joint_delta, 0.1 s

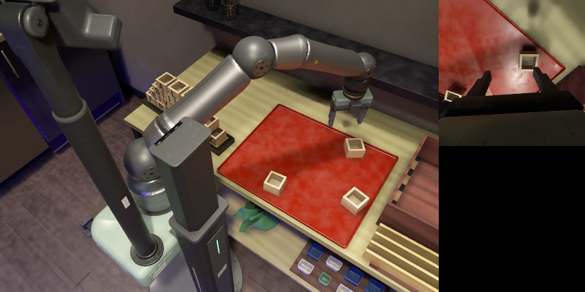R joints 119 50 -3 68 2 62 -73, -287 -564 931, 0 0 -100, -75 -66 0, 84. Torso joints 525. Base. Camera -509 296 1795, 44 -47 -76, -78 -62 -7

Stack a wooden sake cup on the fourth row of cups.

R521577492389509534510500 B500500500
